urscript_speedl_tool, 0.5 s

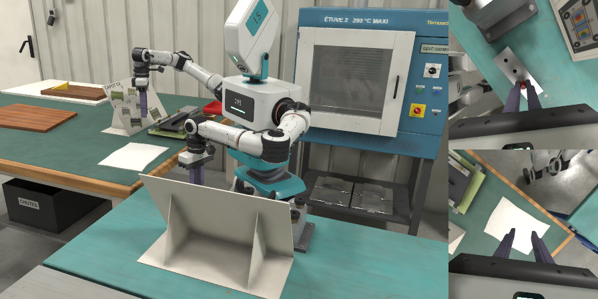R -355 499 1700, 0 100 0, 11 0 -99, 45. L -90 664 1250, 0 100 1, -68 0 -74, 16. Base. Camera 1622, 1 37 93, 100 -1 0

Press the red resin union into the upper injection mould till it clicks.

speedl(in_tool([0.000, 0.000, 0.000, 0.00, 0.00, 0.00]), a=5) # right
rq_move(166) # right
speedl(in_tool([0.130, -0.031, -0.136, 0.00, 0.00, -0.04]), a=5) # left
rq_move(255) # left
set_base([0.000, 0.000, 0.000])
